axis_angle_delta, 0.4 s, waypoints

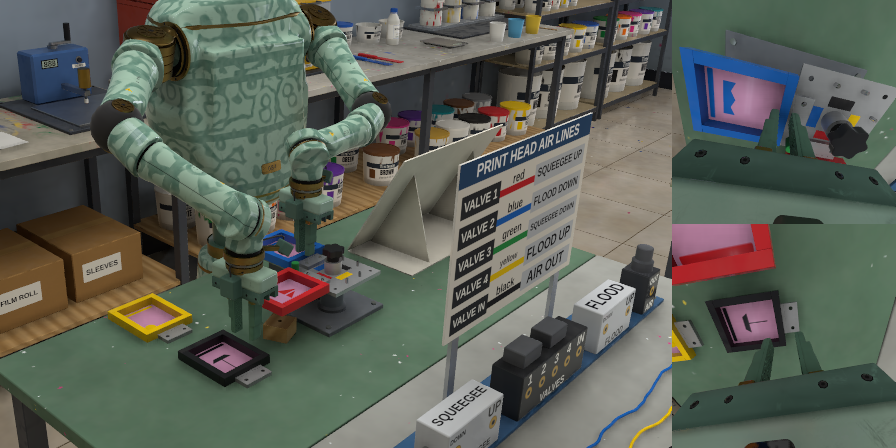R 510 -405 99, 0 0 -100, 99 10 1, 31. L 375 -121 119, 0 -1 -100, 100 3 0, 15. Base. Camera 1451 -1226 830, -61 68 -39, 74 68 3

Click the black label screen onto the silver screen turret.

right position: 0.1 0.1 -4.2; rotation: 0.02 -0.04 -1.00 7.1
left position: 4.4 3.7 4.3; rotation: 0.05 -0.47 -0.88 0.3; gripper: 3.1
base: 0.0 0.0 0.0
